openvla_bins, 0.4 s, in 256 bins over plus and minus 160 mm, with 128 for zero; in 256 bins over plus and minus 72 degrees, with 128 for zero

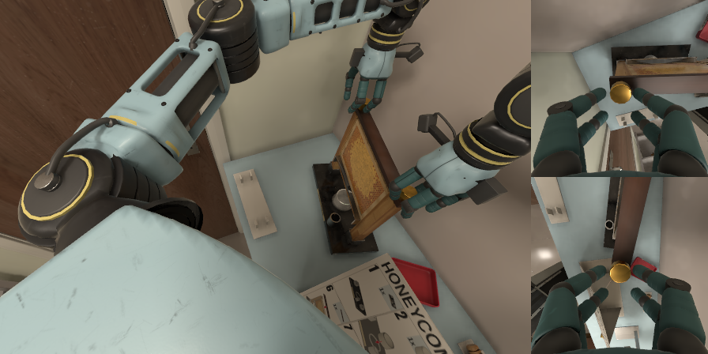R 266 42 376, 0 54 84, 97 -19 12, 34, tips 18 -25 131, 19 25 131, -19 24 131, -19 -24 131. L 229 -189 527, 0 55 84, 1 84 -55, 34, tips 18 25 131, 19 -25 131, -19 -24 131, -19 25 131. Base. Camera 1519, 0 -55 -84

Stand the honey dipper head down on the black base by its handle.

128 126 125 128 128 128 76 128 128 128 128 128 128 128 128 128 128 128 128 128 127 125 128 128 128 77 128 128 128 128 128 128 128 128 128 128 128 128 128 128 128
